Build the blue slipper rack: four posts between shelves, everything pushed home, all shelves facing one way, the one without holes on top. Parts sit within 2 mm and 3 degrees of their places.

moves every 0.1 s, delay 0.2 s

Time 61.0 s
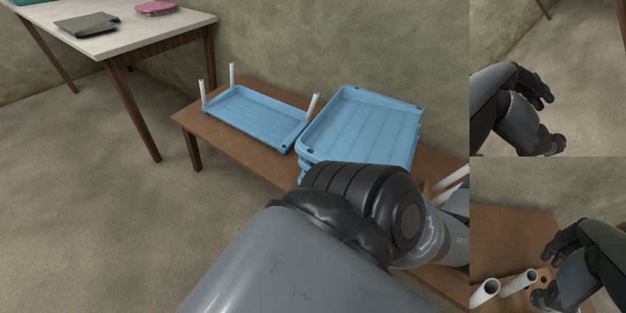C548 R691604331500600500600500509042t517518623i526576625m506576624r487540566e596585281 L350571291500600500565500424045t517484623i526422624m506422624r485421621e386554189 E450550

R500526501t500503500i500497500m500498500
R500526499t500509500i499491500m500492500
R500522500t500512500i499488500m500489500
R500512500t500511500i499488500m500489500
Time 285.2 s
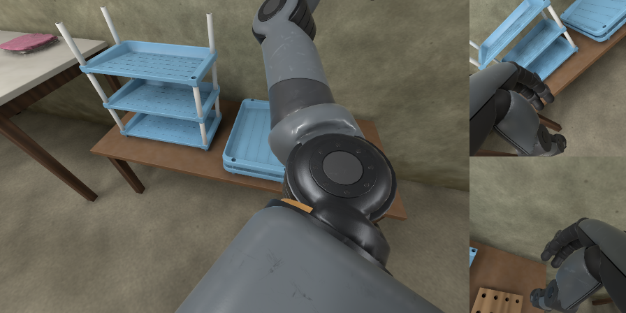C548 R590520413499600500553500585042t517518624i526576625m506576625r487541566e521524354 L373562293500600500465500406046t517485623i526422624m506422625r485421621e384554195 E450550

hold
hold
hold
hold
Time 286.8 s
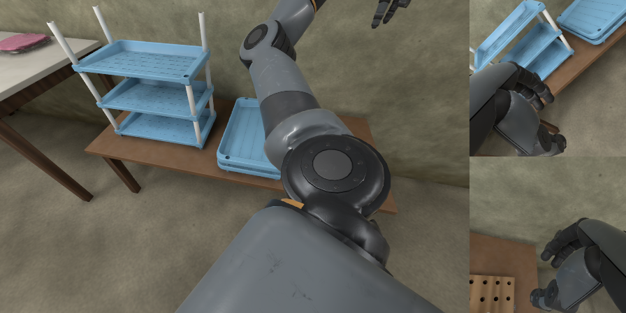C548 R595537400500600501569500572042t517518624i526576625m506576625r487541566e514540355 L373562292500600500465500406046t517485623i526422624m506422625r485421621e385554195 E450550

R504553490499507500500
R503554491499507500500e484531493
R502554493500506500500
R502554494500505500500
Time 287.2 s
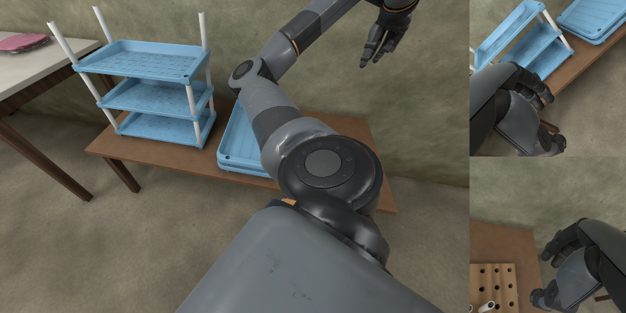C548 R597561395500600500577500564042t517518624i526576625m506576625r487541566e508555354 L373562292500600500465500406046t517485623i526422624m506422625r485421621e385554195 E450550

R502554495499505500500
R502554496499506500500
R501554497500505500500
R501554497500504500500
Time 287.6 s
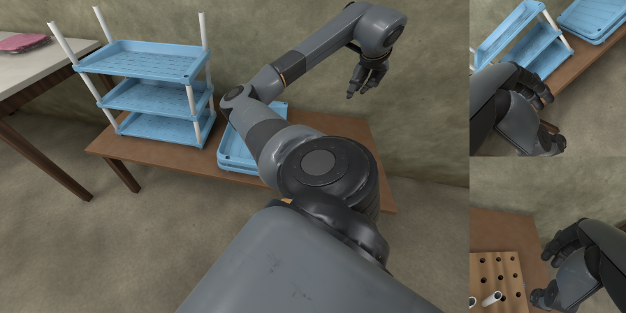C548 R598585393500600500582500558042t517518624i526576625m506576625r487541566e503568349 L373562292500600500465500406046t517485623i526422624m506422625r485421621e385554195 E450550

R501554497500504500500
R500554498500504500500
R500553499500503500500
R500547499
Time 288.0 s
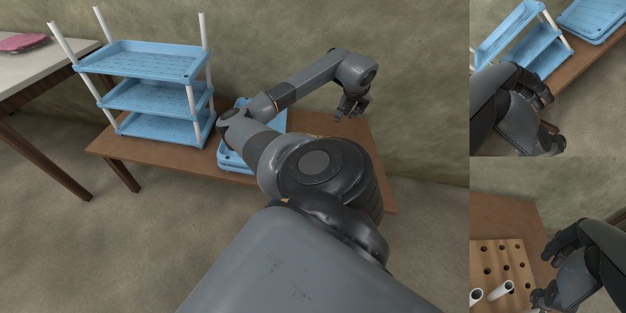C548 R598608392499600500585501553042t517518624i526576625m506576625r487541566e501579343 L373562292500600500465500406046t517485623i526422624m506422625r485421621e385554195 E450550

R500537499e498513491
R500521500e498506496
R500507500e499501499
hold
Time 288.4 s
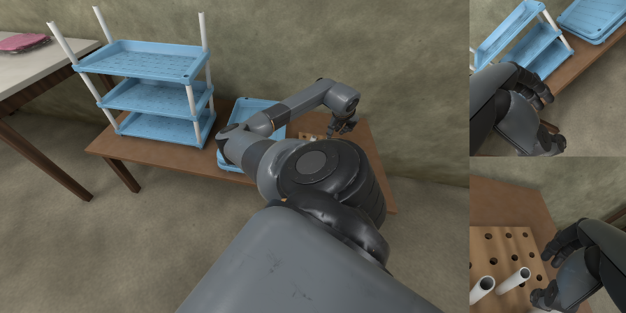C548 R598624392499600500586501552042t517518624i526576625m506576625r487541566e500585339 L373562292500600500465500406046t517485623i526422624m506422625r485421621e385554195 E450550

hold
R500507506
R501516512500500499500
R502522511
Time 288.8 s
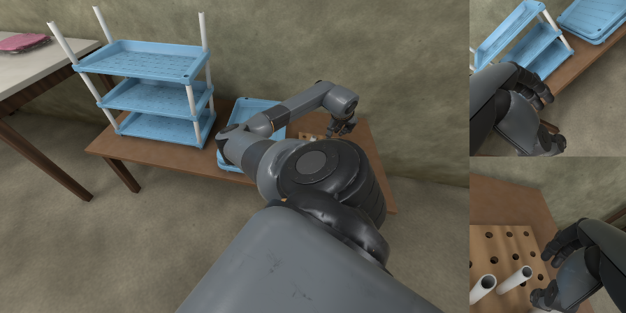C548 R598625393499600500586500552042t517518624i526576625m506576625r487541566e501585339 L373562292500600500465500406046t517485623i526422624m506422625r485421621e385554195 E450550

R501525508
R500526503
R499525501t500503500i500497500m500497500
R500524500t500508500i499492500m500492500
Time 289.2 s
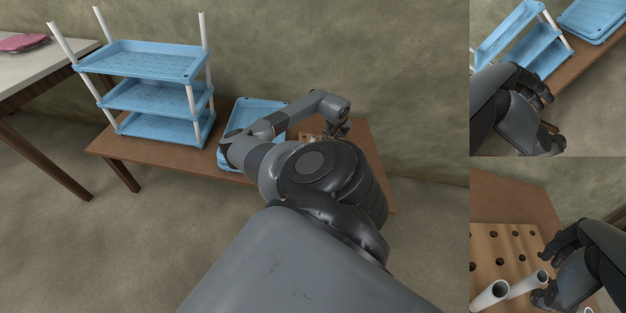C548 R599636396500600500586500552042t517518624i526576625m506576625r487541566e503589338 L373562292500600500465500406046t517485623i526422624m506422625r485421621e385554195 E450550

R500522500t500512500i499488500m500488500
R500513500t500511500i499488500m500488500
Rt500506500i499494500m500495500
Ri500496500m500496500
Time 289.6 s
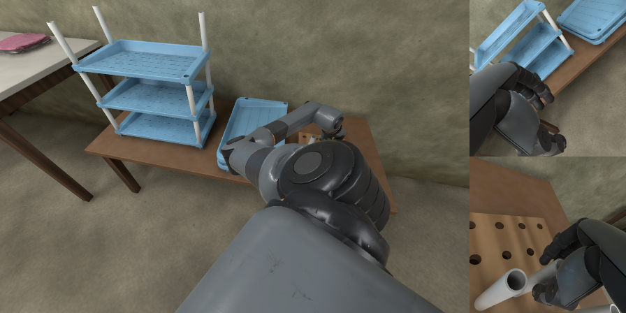C548 R599645396500600500586500551020t517528624i525564625m506565625r487541566e504592335 L373562292500600500465500406046t517485623i526422624m506422625r485421621e385554194 E450550

Rt501508497i500495498m500496498
Rt503527489i499486495m500487494r500500498
Rt505540480i498479491m500481490r500500497
Rt505536482i498481492m500482491
